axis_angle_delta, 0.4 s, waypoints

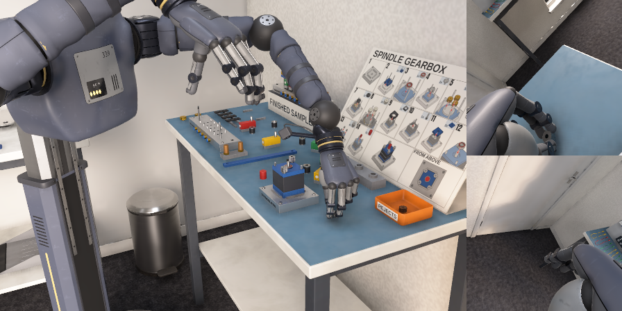R 559 -183 383, 0 0 -100, 100 0 0, 96, tips 15 -12 123, 21 106 124, 4 106 125, -13 107 122, -28 104 102. L 626 154 18, 0 0 -100, -62 78 0, 7, tips 15 -36 124, 24 -57 126, 6 -58 125, -10 -40 63, -21 -39 57. Base. Camera 939 -806 575, -47 80 -38, 87 49 -5

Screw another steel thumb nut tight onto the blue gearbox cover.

right position: 0.0 0.0 0.0
left position: 0.0 -0.1 3.1; rotation: 0.03 0.03 1.00 8.2; gripper: 0.0; thumb: 0.1 -1.1 -0.4; index: -0.1 0.6 -0.2; middle: 0.0 0.5 -0.2; ring: 0.0 0.0 -0.3; little: 0.0 0.0 -0.3
base: 0.0 0.0 0.0
